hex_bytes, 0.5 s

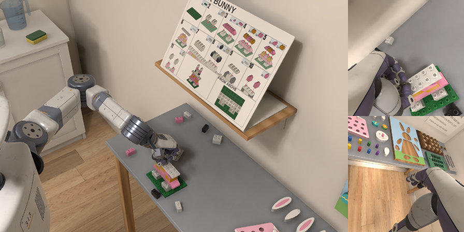R -26 918 373, 0 100 0, 100 0 6, 96, tips 15 -12 123, 21 106 124, 4 106 125, -13 107 122, -28 104 102. L -30 1049 937, -2 100 -2, -83 -3 -56, 1, tips 18 -35 105, 18 -59 106, 7 -44 73, -10 -40 65, -21 -40 58. Base. Camera 1944, 0 66 75, 100 0 0

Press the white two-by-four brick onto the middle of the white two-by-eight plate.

8008008008008008000008008008008008008008008008008008008008008008007FE80673C800800800ECE800800800800800800801802811801801812800800800800800800
